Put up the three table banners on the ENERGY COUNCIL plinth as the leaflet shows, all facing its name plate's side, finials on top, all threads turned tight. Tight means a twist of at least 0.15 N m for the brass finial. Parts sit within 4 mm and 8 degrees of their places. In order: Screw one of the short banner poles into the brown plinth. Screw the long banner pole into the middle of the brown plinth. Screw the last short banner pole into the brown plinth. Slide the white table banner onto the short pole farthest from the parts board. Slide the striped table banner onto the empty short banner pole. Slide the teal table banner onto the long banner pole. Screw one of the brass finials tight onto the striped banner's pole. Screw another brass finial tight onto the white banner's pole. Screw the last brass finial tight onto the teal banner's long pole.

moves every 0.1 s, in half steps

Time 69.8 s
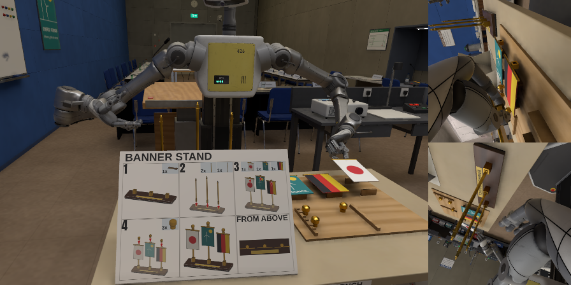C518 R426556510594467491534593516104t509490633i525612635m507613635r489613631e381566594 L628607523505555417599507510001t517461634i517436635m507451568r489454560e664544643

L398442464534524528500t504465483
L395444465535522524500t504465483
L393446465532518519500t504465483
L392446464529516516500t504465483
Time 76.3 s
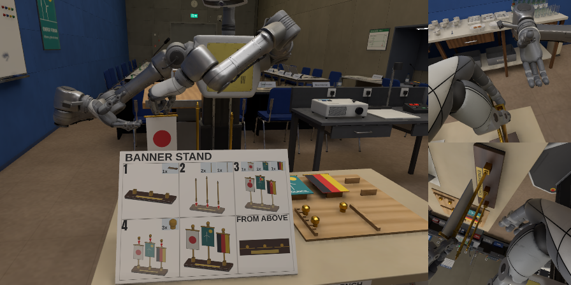C518 R426556509594467491534593516104t509490633i525612635m507613635r489613631e381566595 L457555491486589544596501528001t517461634i517436635m507451568r489454560e558487519

L503504503t505465483
L503508503t505465483
L501508502t505465483
L501508504t505465483
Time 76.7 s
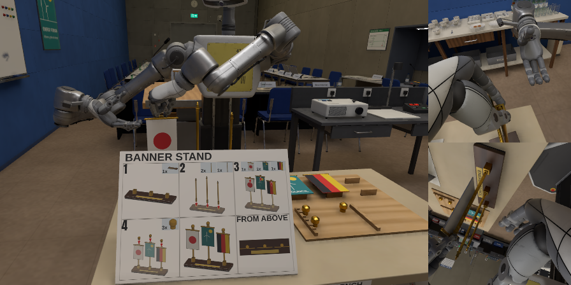C518 R426556509594467491534593516104t509490633i525612635m507613635r489613631e381566595 L457557490486589544596501528001t517461634i517436635m507451568r489454560e558488519

L501508504t505465483
L503506505t505465483
L503504503t505465483
Lt505465483
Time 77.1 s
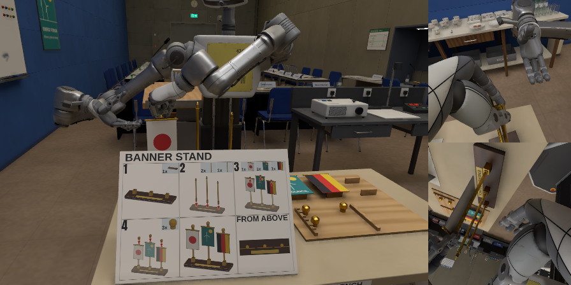C518 R426556510594467491534593516104t509490633i525612635m507613635r489613631e381566595 L457558491486589544596501528001t517461634i517436635m507451568r489454560e558489519

Lt505465483
Lt505465483
Lt505465483
Lt504473489i505527488
Lt501490497i501510497
Lt500501500i501500500
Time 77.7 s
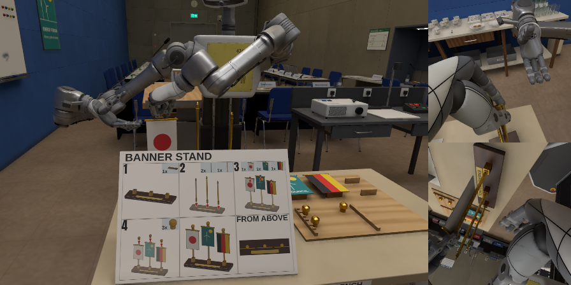C518 R426556509594467491534593516104t509490633i525612635m507613635r489613631e381566595 L457558491486589544596501528002t517462634i517436635m507451568r489454560e558489519

Li500499500
hold
Lt500500499i500500499
Lt500502500i500498500
